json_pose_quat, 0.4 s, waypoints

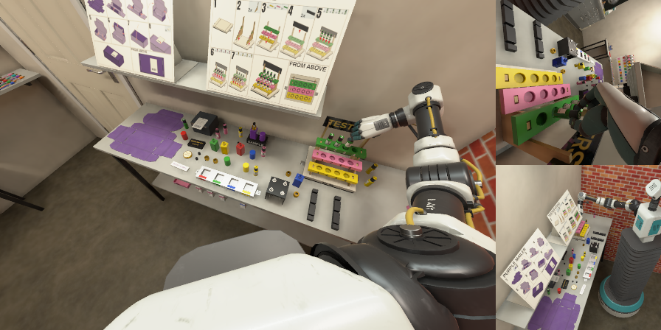R 433 -575 198, 49 4 -87, -8 100 0, 6, tips 16 31 124, 15 60 126, 7 45 63, -10 43 55, -22 42 51. Base. Head -14 55. Camera 62 -24 711, 55 -14 -82, -24 -97 0
{"arm": {"position": [0.433, -0.575, 0.198], "rotation": [0.256, -0.040, 0.966, 0.011], "gripper": 0.006, "thumb": [0.016, 0.031, 0.124], "index": [0.015, 0.060, 0.126], "middle": [0.007, 0.045, 0.063], "ring": [-0.010, 0.043, 0.055], "little": [-0.022, 0.042, 0.051]}, "base": [0.000, 0.000, 0.000], "head": [-0.245, 0.961]}

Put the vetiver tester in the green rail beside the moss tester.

{"arm": {"position": [0.432, -0.573, 0.195], "rotation": [0.264, -0.066, 0.962, 0.013], "gripper": 0.000, "thumb": [0.017, 0.039, 0.122], "index": [0.017, 0.051, 0.123], "ring": [-0.010, 0.044, 0.055], "little": [-0.021, 0.041, 0.052]}}
